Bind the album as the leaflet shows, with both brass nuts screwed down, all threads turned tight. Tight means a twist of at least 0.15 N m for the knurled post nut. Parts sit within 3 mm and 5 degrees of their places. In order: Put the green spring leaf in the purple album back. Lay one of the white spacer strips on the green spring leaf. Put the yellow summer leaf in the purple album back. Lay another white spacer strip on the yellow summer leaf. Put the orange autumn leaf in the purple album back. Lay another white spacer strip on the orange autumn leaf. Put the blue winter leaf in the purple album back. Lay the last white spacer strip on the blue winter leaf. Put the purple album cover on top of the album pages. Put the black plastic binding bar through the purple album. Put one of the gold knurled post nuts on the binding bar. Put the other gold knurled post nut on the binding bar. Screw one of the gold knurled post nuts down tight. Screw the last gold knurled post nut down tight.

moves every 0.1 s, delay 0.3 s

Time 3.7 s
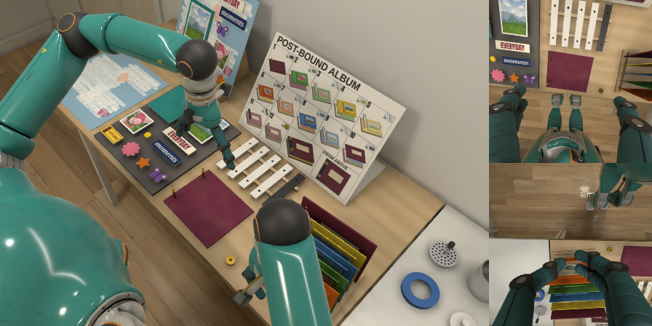C552 R513677314500600499426500567012t500485646i512514646m488514646e519644244 L480677398500600500575500434126t500575645i512426647m488426647e415632434

Lt500504498i500496498m500496498
Lt500513492i500487493m500487493
Lt500521485i500478487m500478487
Lt500523482i500476484m500476484
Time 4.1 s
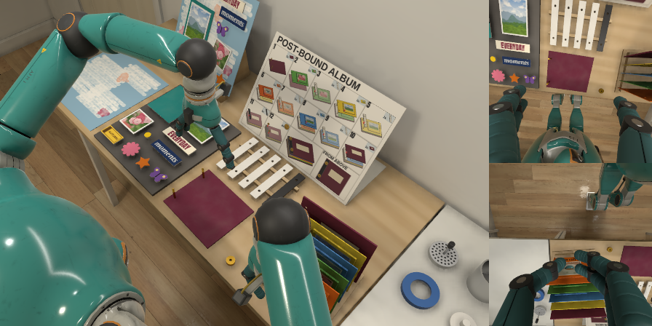C552 R513677314500600499426500567012t500485646i512514646m488514646e519644244 L480677399500600500575500434126t500575645i512426647m488426647e415632434

hold
Lt500508493
hold
hold
